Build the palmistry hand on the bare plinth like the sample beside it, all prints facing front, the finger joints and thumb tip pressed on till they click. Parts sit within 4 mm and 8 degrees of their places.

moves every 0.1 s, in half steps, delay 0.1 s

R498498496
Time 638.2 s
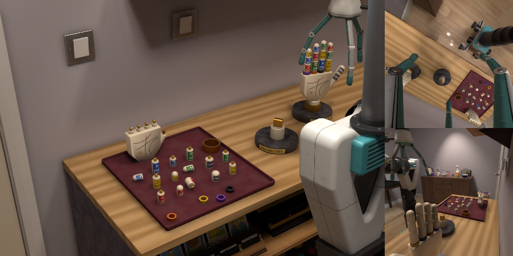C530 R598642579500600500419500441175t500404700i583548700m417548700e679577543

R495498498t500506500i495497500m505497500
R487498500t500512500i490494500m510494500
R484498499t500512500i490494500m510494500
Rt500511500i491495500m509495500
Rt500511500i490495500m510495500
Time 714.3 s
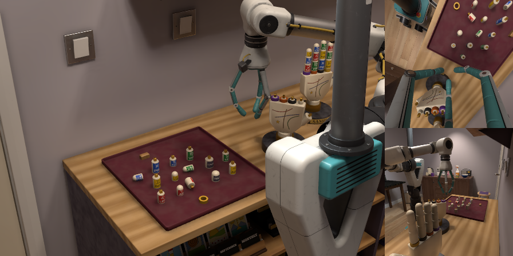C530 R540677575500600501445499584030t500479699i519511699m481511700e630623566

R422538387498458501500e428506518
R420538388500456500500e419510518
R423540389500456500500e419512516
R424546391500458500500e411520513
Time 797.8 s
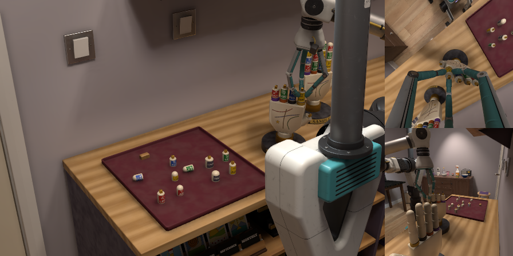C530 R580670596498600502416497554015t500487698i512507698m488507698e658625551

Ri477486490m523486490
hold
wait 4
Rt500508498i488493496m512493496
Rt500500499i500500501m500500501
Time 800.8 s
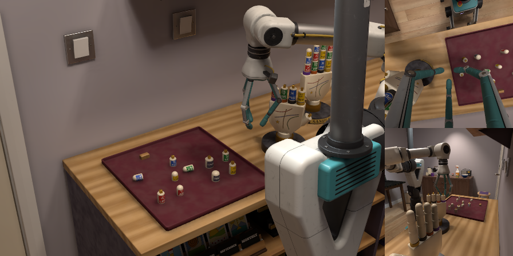C530 R541684572500600500401500511029t500479699i518510700m482511699e632622565

R429578451500472500500
R451568464
R474552479498490501500
R490530489
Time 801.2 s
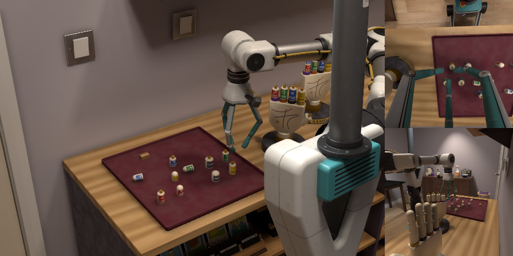C530 R529697564501600500400501495029t500479699i518510700m482511699e620626569

R497512495501498502500
R498502496
hold
hold
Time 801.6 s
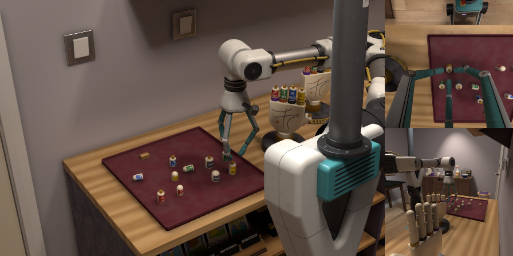C530 R528701563500600500400500493029t500479699i518510700m482511699e619628569

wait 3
R501514497t500499501i501501500m499501501
R501530497
R500544496t500499500
R500546496
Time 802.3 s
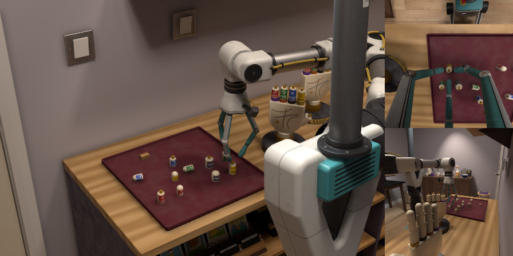C530 R528703563500600500400500493031t500478700i519511700m481511700e619629569

R500542496
R500532496e502510499
R501520497
hold
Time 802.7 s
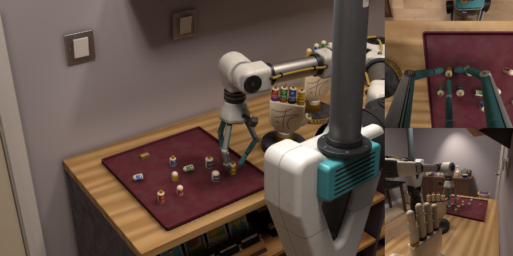C530 R528710563500600500400500493032t500478699i519511700m481512700e619632569

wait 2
R499498498
hold
Rt500505500i495497499m505497499
Rt500511500
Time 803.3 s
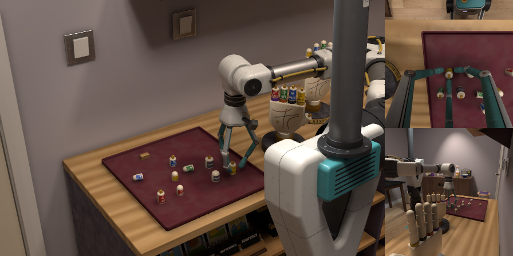C530 R528712563500600500400500493032t500478699i519511700m481512700e619632569

Rt500505500i495497500m505497500
Rt500505500i496498500m504497500
Ri496498500m504497500
Rt500501500i499499500m502499500
